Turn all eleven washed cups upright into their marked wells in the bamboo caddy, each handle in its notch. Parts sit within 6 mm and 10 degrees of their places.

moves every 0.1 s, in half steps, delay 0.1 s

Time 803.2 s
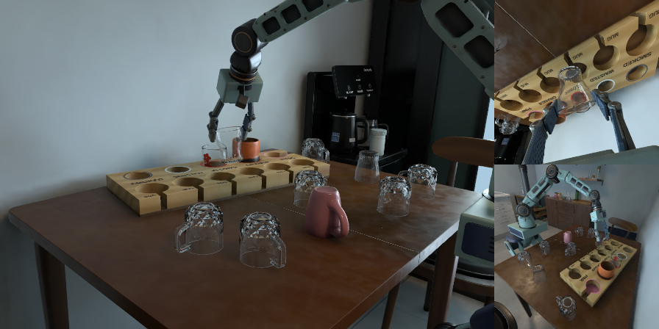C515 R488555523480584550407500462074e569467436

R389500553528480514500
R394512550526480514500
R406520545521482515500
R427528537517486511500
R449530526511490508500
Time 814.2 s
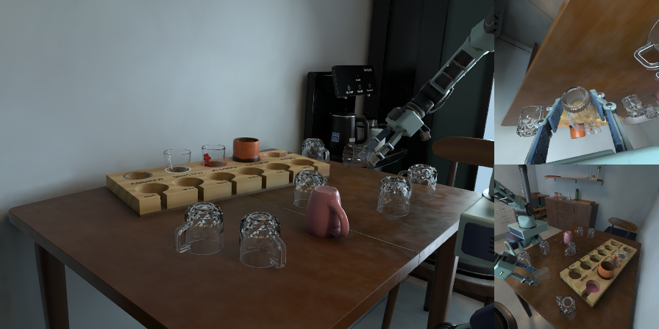C515 R600581572432573489516500401062e655480507

R500522500
R500528500
R500528500
R500524500
R500516500
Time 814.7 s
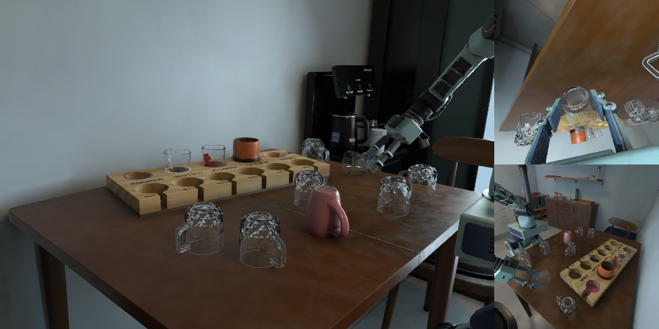C515 R599587572432573489516500401062e656483509

R500508500500500500521
hold
hold
hold
hold
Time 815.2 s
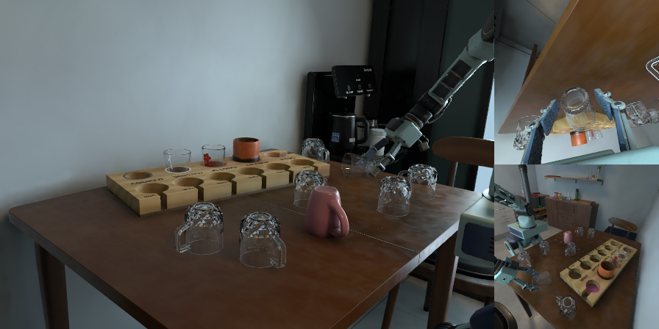C515 R599589572432573489516500401083e656485510

hold
hold
R497500500501500493500
R493500499503500483500
R486500497504500467500
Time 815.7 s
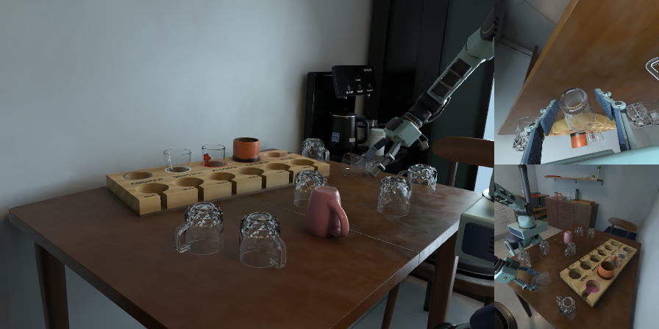C515 R599589572435575489516500401083e655484510

R483500497507500453500
R476498496508498446500
R476496496509500442500
R477498497509500442500
R477496497509500442500
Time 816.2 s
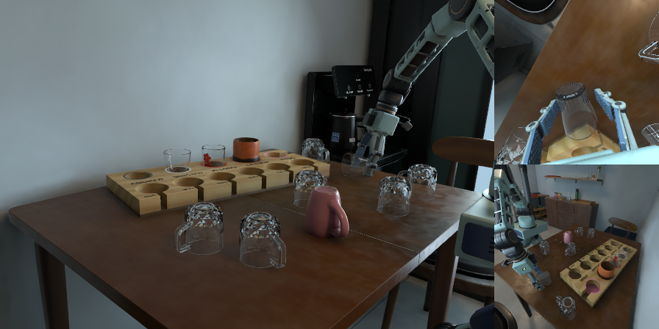C515 R594589571475597495516499401084e632472504

R479496499509500442500
R476496496509500442500
R476498496509500442500
R477496497509500445500
R480496497509500450500
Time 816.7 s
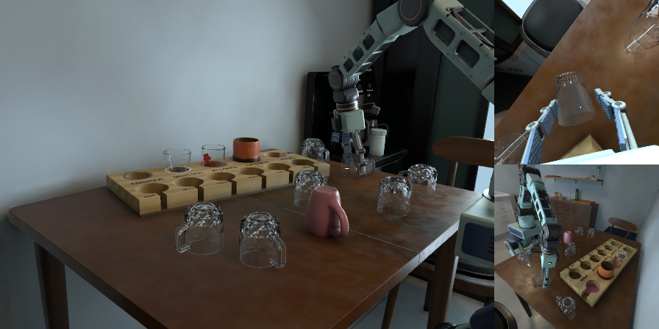C515 R588588570527596504516499401084e600475498

R486496497507500459500
R489498497504500470500
R493500499503500483500
R497500500501500493500
hold
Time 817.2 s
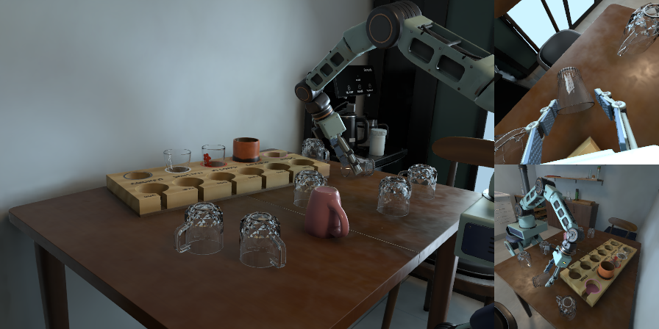C515 R585587570553584508516500401084e583486495

R500500500
hold
hold
R500500500500500500478
hold
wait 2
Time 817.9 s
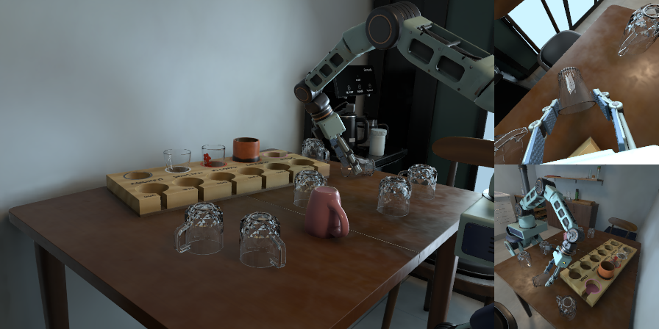C515 R585587570553584508516500401075e582486495

R501498499499500504490
R500492500497500511490
R500484500495500523490
R499476499493500535500
R499470499493500547500
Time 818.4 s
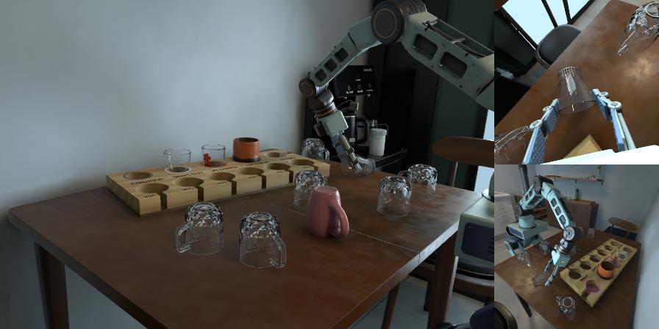C515 R585586570545589507516499401074e587482495

R497470500492500551500
R496474499491500552500
R496478499491500552500
R494476500492502554500
R490476499493502550500
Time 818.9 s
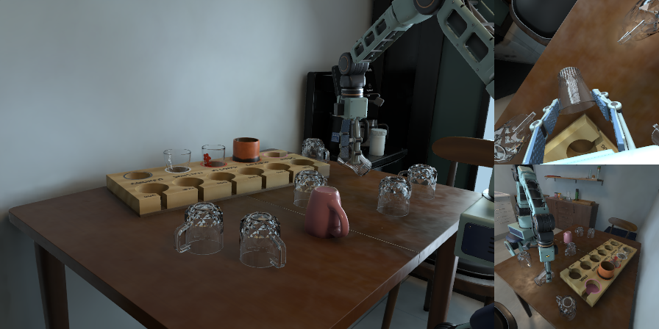C515 R584579569500600499516499401074e610468496

R480464495493500541500
R463446489495502531500e530484490
R446428483496504521500
R435416478499504513500
R426412478500504508500
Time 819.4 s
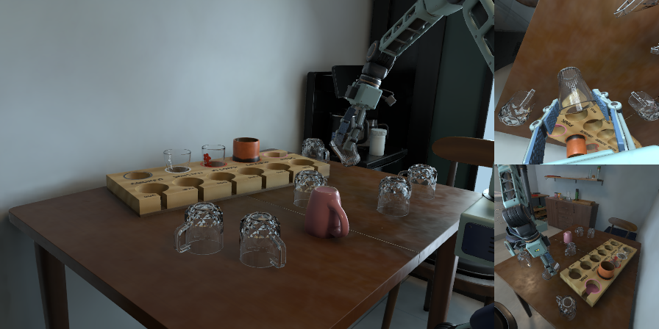C515 R576566567465594494514499401074e623463495

R421420475499506507500
R412440472497506509500
R404460470499508510500
R394478468500508511500
R387490464499508513500
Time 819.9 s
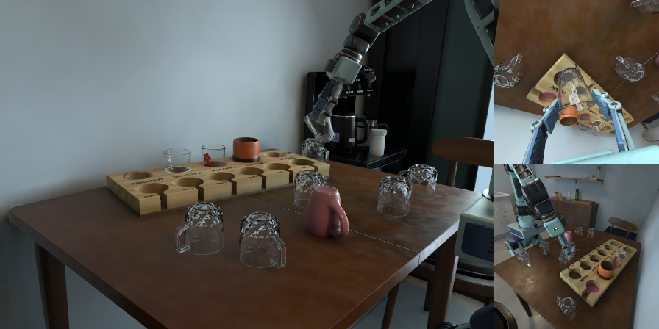C515 R553548560458590496508499400074e618458487

R384498464499508513500
R384500464500508511500
R385498466502508513500
R385496466500510514500
R385498466500510514500
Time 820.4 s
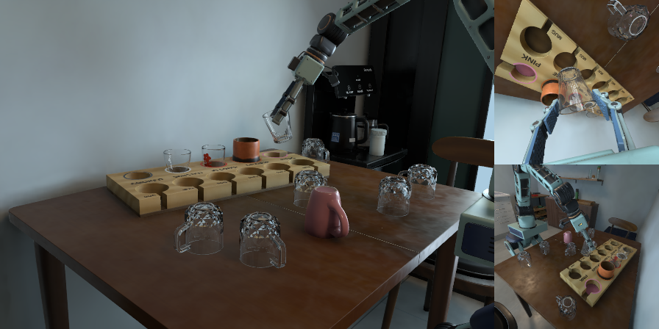C515 R521547550448585499501499400074e609459485

R384500464502508513500
R385498466502508513500
R385496466502508513500
R384498464502508513500
R385498466503510511500
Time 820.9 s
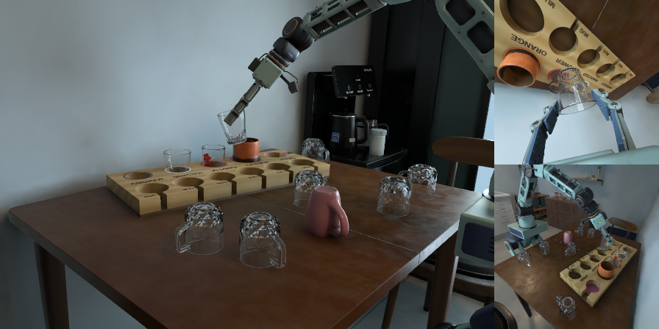C515 R489547540439579504493499400074e596464483

R385498466502510513500
R382498466502508513500
R388500468504508513500
R389506467504508513500
R395520470503508511500
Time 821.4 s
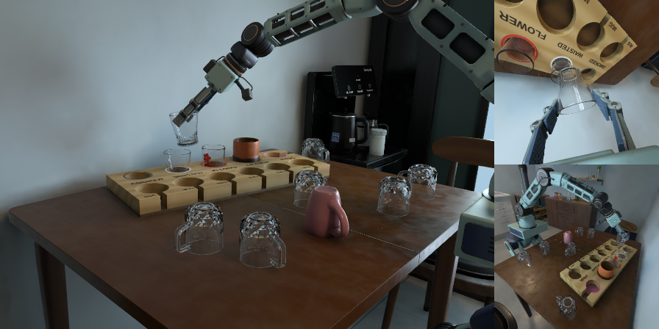C515 R458547530431572510485499401074e579474479

R405538474503508511500
R421550478503506511500
R438554484503506508500
R459546490
R476532496503502503500
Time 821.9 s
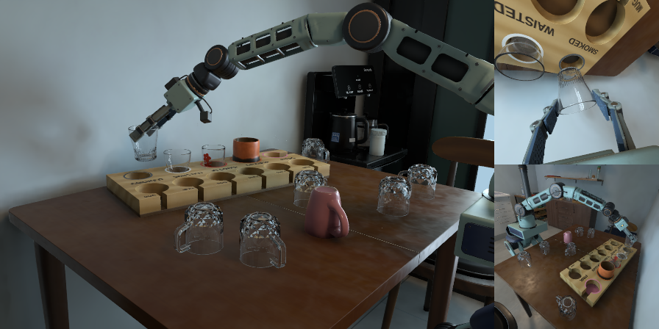C515 R434558523426566516478499402074e563491474

R489518500
R497506500
hold
hold
hold
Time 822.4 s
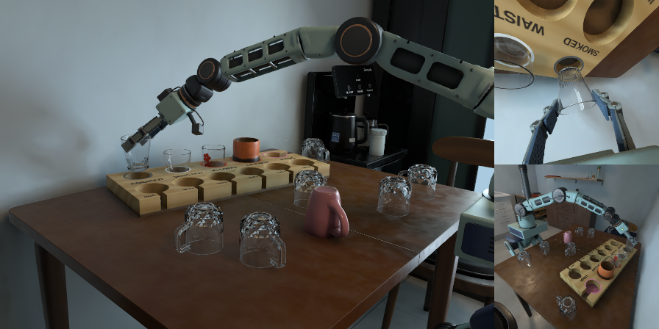C515 R430563522426565517477500403074e560496473

hold
R500502500499500501500
R500508500496500501500
R500518500494500503500
R500524500494500503500
R503530500496500501500
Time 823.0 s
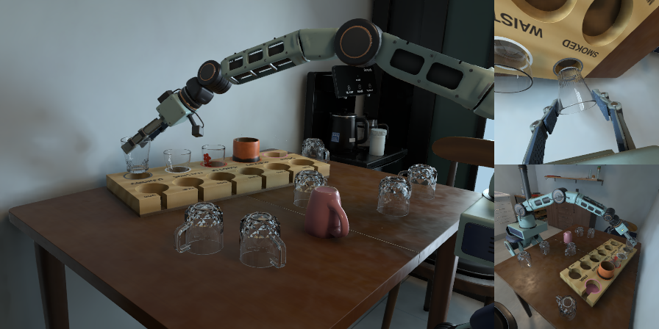C515 R430565522425564516477497403074e560497475

R501532499
R500530500
R500528500
R501522501
R503518500
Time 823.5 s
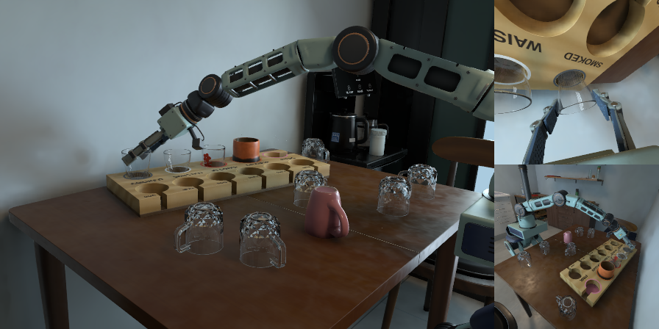C515 R430573522424564514477495403074e560501477

R501512499
R499506499
hold
hold
hold
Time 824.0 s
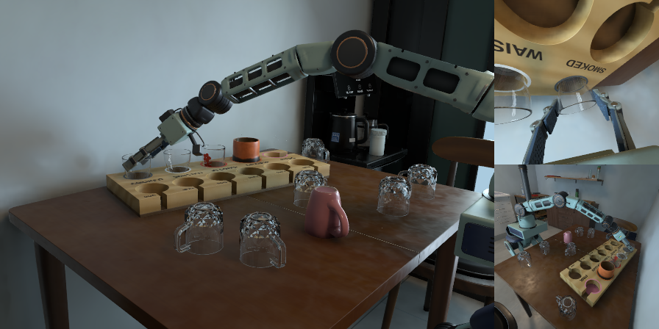C515 R430576522425564514477495403074e559503477

R501500499500500500511
hold
hold
hold
R503496500
R510486498
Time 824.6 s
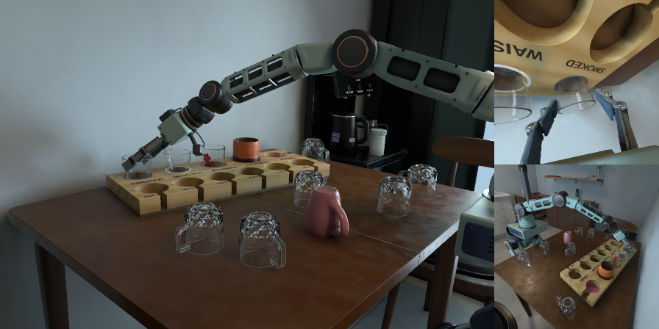C515 R430576521424564514477495403086e559503477

R523470497499502499500
R537454494
R551454491497510492500
R564470492494520480500
R569488489491530472520e488448407
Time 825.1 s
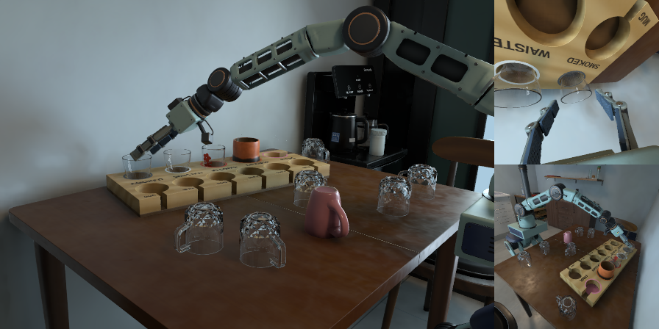C515 R438567520427566516474494404086e564489475

R576498494487538468500
R579500491484542465500
R581502492481542465500
R579504491480542469500
R582506491477542469500
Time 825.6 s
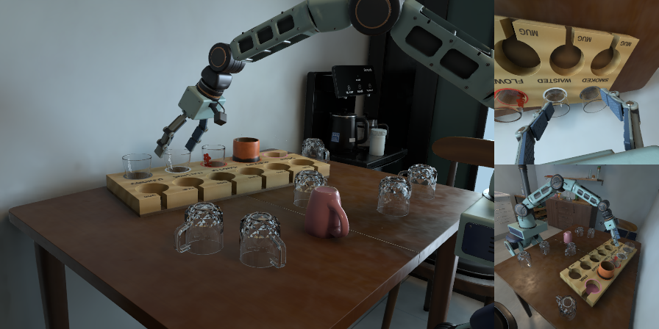C515 R459566518455586526443494418106e561481455

R581504489476542471500
R579506488473542473500
R579506488469542475500
R578504489469540478500
R578506489466540480500
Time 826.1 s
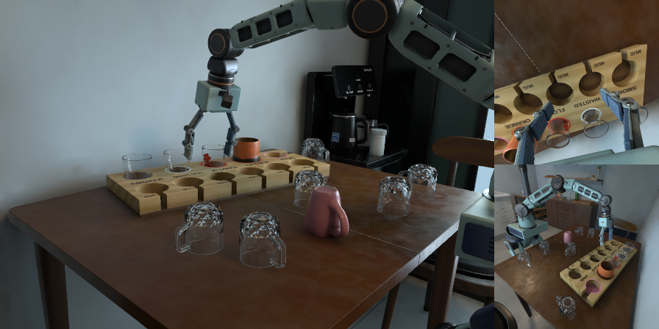C515 R480567515486598514415496448106e561482456

R579504488466542483500
R579504488463542486500
R578504487463542489500
R578504489463540492500
R576504488462540496500e529482531
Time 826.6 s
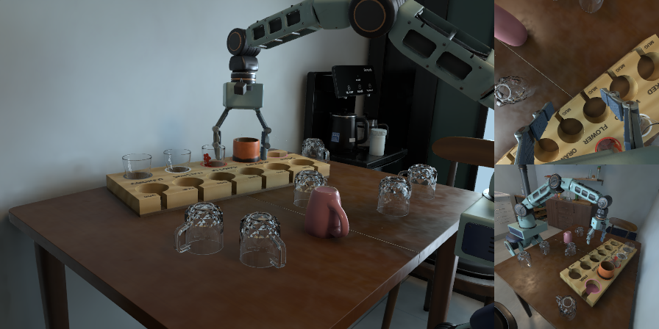C515 R502568512500599485401498486106e565480465

R576504488462542499500
R575502487463540503500
R575502489463540506500
R575500489463540509500
R573502491465540510500
